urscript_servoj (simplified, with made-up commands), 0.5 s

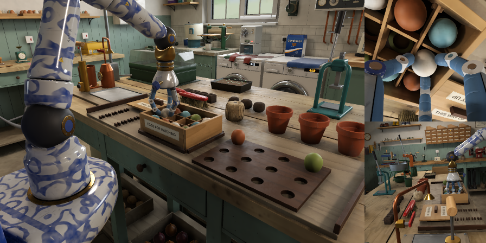R joints -13 17 -29 108 12 58 -92, 467 -72 80, -1 3 -100, 32 95 3, 36, tips 0 -27 147, 22 12 147, -22 13 147. Torso joints 484. Base. Camera -300 -538 386, 83 43 -36, 46 -89 -2
servoj([-0.2317, 0.3049, -0.5056, 1.8811, 0.2088, 1.0152, -1.6118])
rq_move(191)
set_thumb([0.000, -0.027, 0.147])
set_index([0.022, 0.012, 0.147])
set_middle([-0.022, 0.013, 0.147])
set_torso([0.484])
set_base([0.000, 0.000, 0.0000])

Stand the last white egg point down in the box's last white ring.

rq_move(185)
set_index([0.024, 0.013, 0.147])
set_middle([-0.024, 0.014, 0.147])
set_base([0.000, 0.000, -0.0001])
